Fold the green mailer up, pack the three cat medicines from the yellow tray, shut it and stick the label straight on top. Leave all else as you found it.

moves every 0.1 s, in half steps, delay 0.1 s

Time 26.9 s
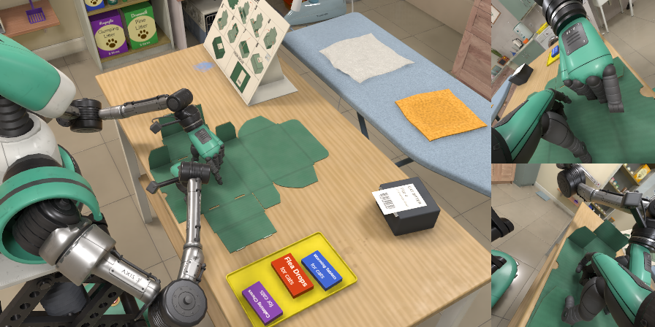C546 R451755474498600506460494592032t516515607i516579607m506544575r490540566l478539559e462718367 L466754494503600498432503573074t515516620i515397624m506457575r490460566l478461560e374734534

R529432450
R526452457t500501499
Rt499501500
R503498499
hold
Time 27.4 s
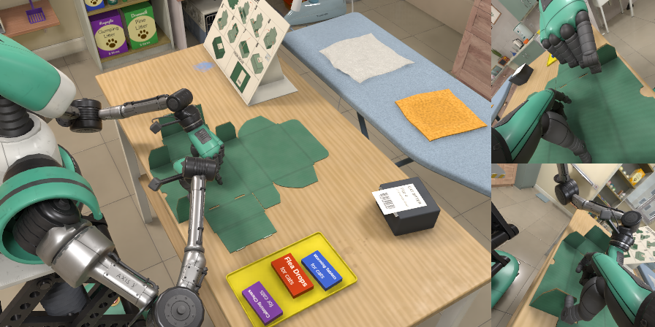C546 R455743465498600507460493592031t516515607i516579607m506544575r490540566l478539559e463711360 L466754494503600498432504573074t515516620i515397624m506457575r490460566l478461560e374734534

hold
hold
hold
R504502504
hold
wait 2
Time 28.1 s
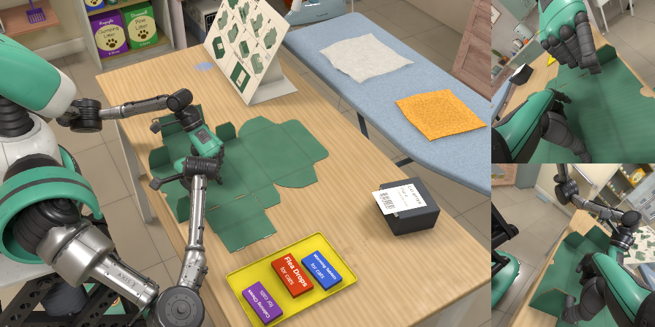C546 R456743466497600507460493592031t516515607i516579607m506544575r490540566l478539559e463711360 L466754494503600498432504573074t515515620i515397624m506457575r490460566l478461560e374734534

R483478480
R464462460503498499500
R440478454506494496500
R429516462509492496500 Lt499500500
R447552480506494496500
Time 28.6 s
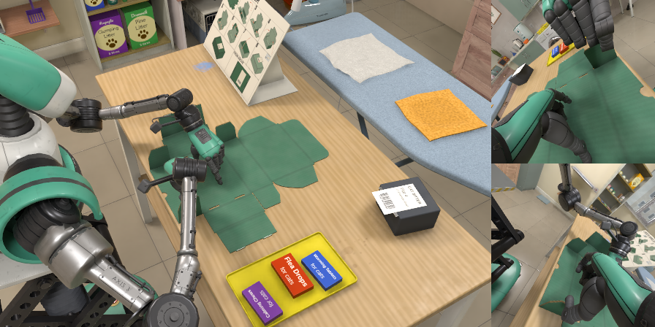C546 R449738460499600509459491591031t516515607i516579607m506544575r490540566l478539559e461708353 L466754494503600498432504573074t515515620i515397624m506457575r490460566l478461560e374734534

R480568495503496499500e482506482 Li502512503
R515554510502498501500
R533522519504500502500
R539486524507500504500
R541462525511500505500
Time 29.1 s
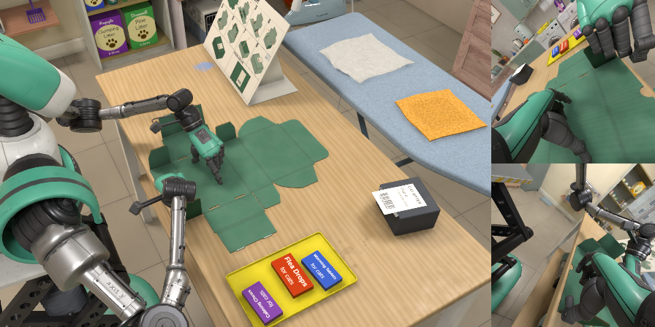C546 R445749459500599513456488589031t516515607i516579607m506544575r490540566l478539559e457709349 L466754494503600498432504573074t515515620i515397624m506457575r490460566l478461560e374734534

R551456528514500507500
R560460532516500508500
R566470538516498508500t494501499
R568484538516498508500
R566500538513498506500t492500500
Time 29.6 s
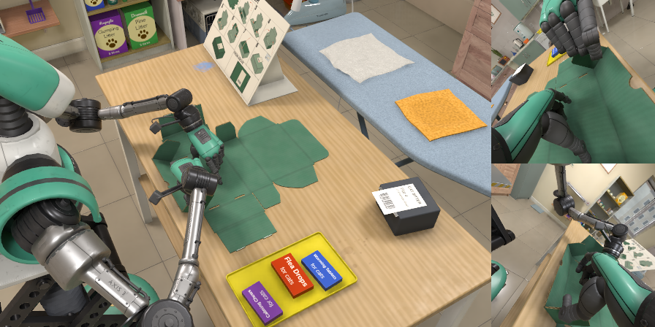C546 R456739465495597524457476587031t520515607i516579607m506544575r490540566l478539559e459709353 L466754494503600498432504573074t514515620i515397624m506457575r490460566l478461560e374734534

R561512535509498504500 Lt500501500
R550520529
R539514524
R529482514497500501500
R525450508494502499500t500499500 Lt501500500
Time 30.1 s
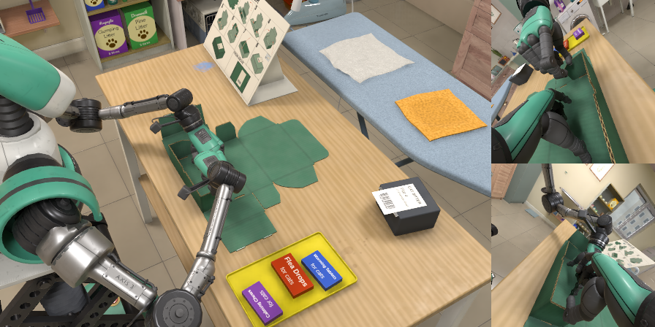C546 R468740473491595530458469585031t513516607i516579607m506544575r490540566l478539559e462714361 L466754494503600498432504573074t515516620i515397624m506457575r490460566l478461560e374734534

R532454498482504496500t501500500
R544484493470506494500t503500500
R566512488468506493500
R587526487472504493500t502500500 Lt500501500
R602536488484502496500e515488532 Lt499500500
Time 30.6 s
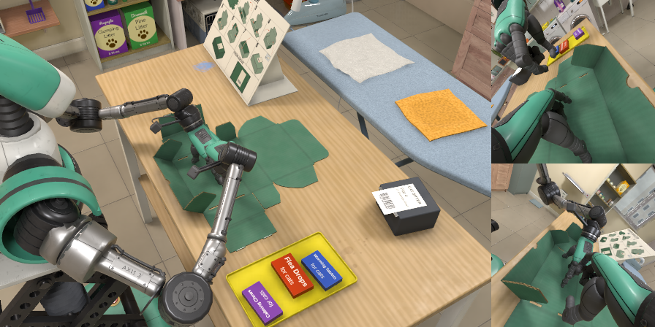C546 R478734471496599513460486590031t515515607i516579607m506544575r490540566l478539559e467709368 L466754494503600498432504573074t515516620i516397624m506457575r490460566l478461560e374734534

R608540489
R613544489
R607548491
R586568494
R557586497
